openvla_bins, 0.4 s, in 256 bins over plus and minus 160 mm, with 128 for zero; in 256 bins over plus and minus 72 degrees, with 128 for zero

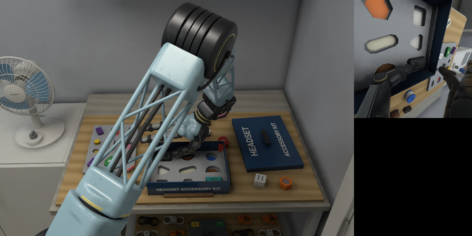R -17 118 1255, -54 65 53, -84 -42 -35, 72, tips 0 -16 176, 30 126 155, 0 78 178, -30 127 155. Base. Camera 943, -3 -78 -63

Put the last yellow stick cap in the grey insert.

130 91 108 128 128 122 120 128 128 128 128 128 128 128 128 128 128 128 128 128 128 128
